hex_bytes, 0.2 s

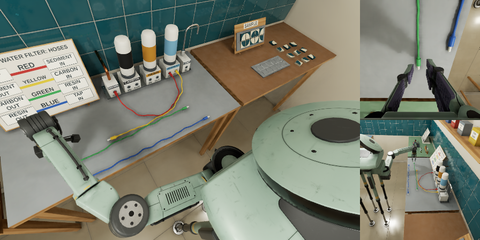R -396 692 222, -15 98 -10, 55 0 -84, 30. Base. Camera 1616, 9 83 55, 99 -11 0

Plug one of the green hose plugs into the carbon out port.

81E7D992B800800800C06800800800
